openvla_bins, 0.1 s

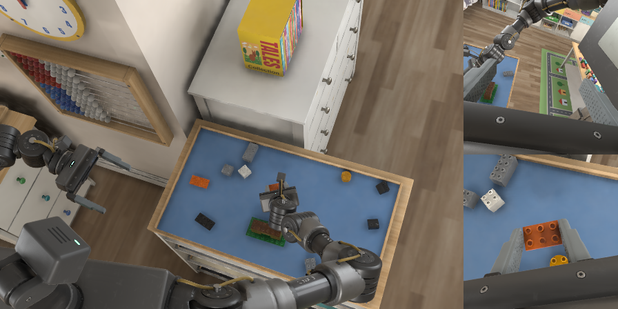R 142 105 1622, 1 -31 95, 98 -21 -7, 47. L -281 78 1217, 90 44 -3, -41 81 -42, 110. Camera 1615, -15 -41 -90

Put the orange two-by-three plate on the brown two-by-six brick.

125 133 124 127 121 116 86 128 128 128 128 128 128 255
